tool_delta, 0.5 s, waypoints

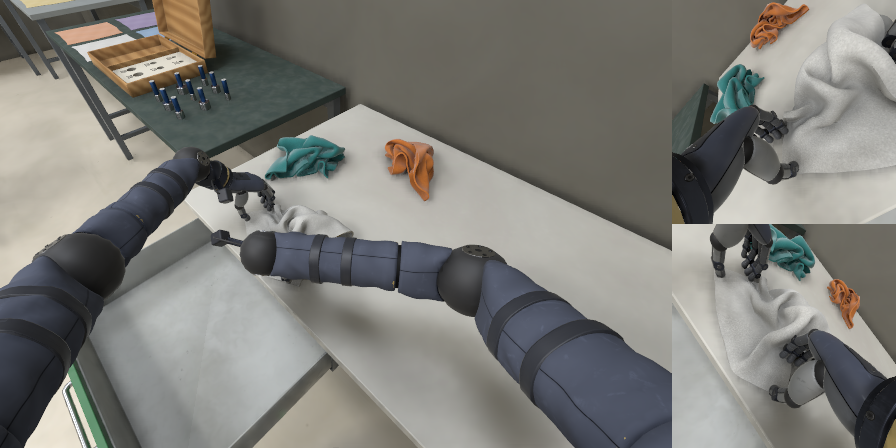R -94 599 407, 0 100 1, 33 0 94, 46, tips 15 16 124, 21 78 125, 4 78 125, -12 78 121, -27 80 109. L -207 600 585, 0 100 1, -78 1 -63, 46, tips 15 -16 124, 21 -78 125, 4 -77 125, -13 -78 122, -27 -80 109. Base. Head 0 48. Camera 1417, 0 74 67, 100 0 0

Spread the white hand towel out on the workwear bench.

R500500504500500500501t500500500i500500500m500500500r500500500l500500500 L499501504499501500500t500500500i500500500m500500500r500500500l500500500 B500500499
